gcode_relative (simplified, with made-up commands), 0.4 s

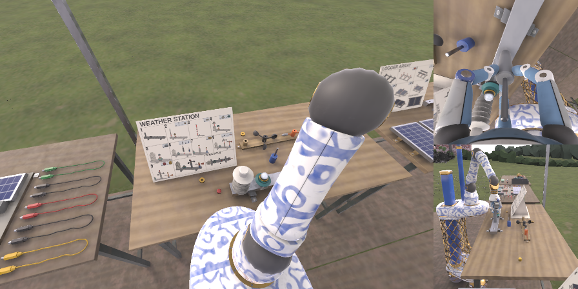R 321 -301 150, 0 1 -100, -99 13 0, 25, tips 0 -21 146, 16 11 145, -20 7 146. Base. Head -14 50. Camera 16 132 757, 62 -16 -77, -25 -97 0

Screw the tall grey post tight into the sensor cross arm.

G91 G1 X-0.1 Y-0.4 Z-0.1 A-0.5 B0.2 C-37.2 S10.7
M100 (index) 0.8 -1.0 0.8
M100 (middle) 1.3 1.1 0.1
